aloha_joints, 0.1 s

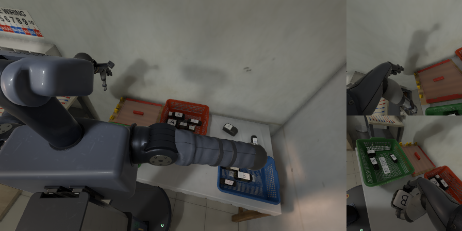R joints -6 75 -48 139 30 -44 47, 236 -200 922, -30 14 -94, 86 46 -21, 47, tips 15 14 124, 23 76 126, 6 77 126, -10 43 56, -22 41 51. L joints 67 30 -58 113 42 -102 63, 541 93 1167, 0 0 -100, -100 0 0, 96, tips 15 12 123, 21 -106 124, 4 -106 125, -13 -107 122, -28 -104 102. Torso joints 839. Base. Camera -150 -250 1780, 60 -2 -80, -1 -100 2
[1.161, 0.522, -1.005, 1.977, 0.725, -1.777, 1.093, 1.00, 0.015, 0.012, 0.123, 0.021, -0.106, 0.124, 0.004, -0.106, 0.125, -0.013, -0.107, 0.122, -0.028, -0.104, 0.102, -0.099, 1.313, -0.833, 2.420, 0.531, -0.759, 0.813, 0.49, 0.015, 0.014, 0.124, 0.023, 0.076, 0.126, 0.006, 0.077, 0.126, -0.010, 0.043, 0.056, -0.022, 0.041, 0.051, 0.839, 0.000, 0.000, 0.000]

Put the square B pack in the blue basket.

[1.161, 0.522, -1.005, 1.977, 0.724, -1.776, 1.093, 1.00, 0.015, 0.012, 0.123, 0.021, -0.106, 0.124, 0.004, -0.106, 0.125, -0.013, -0.107, 0.122, -0.028, -0.104, 0.102, -0.245, 1.476, -0.768, 2.414, 0.366, -0.616, 1.112, 0.34, 0.016, 0.032, 0.121, 0.023, 0.067, 0.124, 0.006, 0.067, 0.123, -0.010, 0.043, 0.056, -0.021, 0.041, 0.052, 0.839, 0.000, 0.000, 0.000]
